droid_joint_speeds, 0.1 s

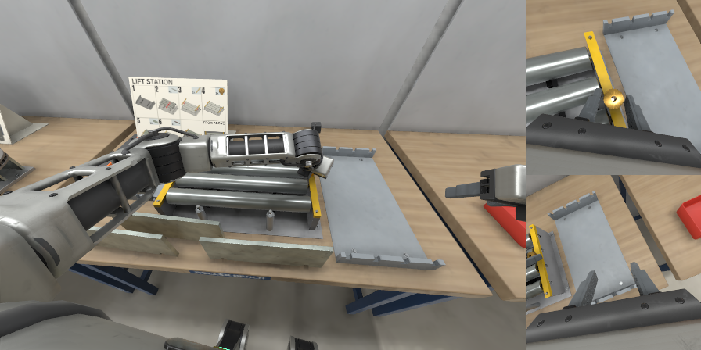R joints 9 69 7 135 -119 92 42, 400 -342 231, 55 -4 -83, -7 -100 0, 60. L joints 71 10 -85 84 -138 67 56, 547 -61 107, 54 -23 -81, -39 -92 0, 42. Torso joints 432. Base. Head 11 46. Camera 119 16 502, 68 14 -72, 20 -98 0

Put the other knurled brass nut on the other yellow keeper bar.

[-0.01, 0.00, 0.02, 0.01, 0.00, 0.00, 0.00, 0.46, 0.16, 0.06, 0.12, 0.18, 0.16, 0.21, -0.03, 0.62, 0.001, 0.000, 0.000, 0.00, 0.00, 0.00]
